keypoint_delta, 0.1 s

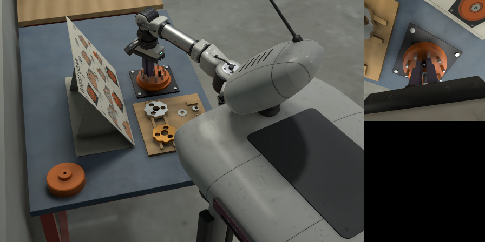R -103 1144 1488, -1 100 0, -82 -1 57, 11. Base. Camera 1208, 1 68 73, 100 -2 0

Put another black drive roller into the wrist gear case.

R499503499492501507509501495
